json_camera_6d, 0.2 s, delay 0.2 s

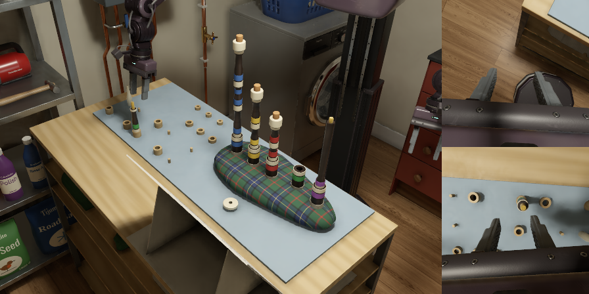R -271 -178 1445, -12 88 47, -76 -38 53, 45. L 576 15 1242, -16 93 32, -89 -28 37, 56. Base. Camera 903, 0 -80 -60
{"right": {"position": [-0.271, -0.178, 1.445], "rotation": [-0.643, 0.291, -0.708, -0.756, -0.384, 0.529], "gripper": 0.045}, "left": {"position": [0.576, 0.015, 1.242], "rotation": [-0.438, 0.226, -0.870, -0.885, -0.277, 0.373], "gripper": 0.056}, "base": [0.000, 0.000, 0.000]}

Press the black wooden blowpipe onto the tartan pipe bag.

{"right": {"position": [-0.290, -0.174, 1.451], "rotation": [-0.643, 0.287, -0.710, -0.755, -0.390, 0.527], "gripper": 0.045}, "left": {"position": [0.576, 0.015, 1.242], "rotation": [-0.438, 0.226, -0.870, -0.885, -0.278, 0.373], "gripper": 0.056}, "base": [0.000, 0.000, 0.000]}
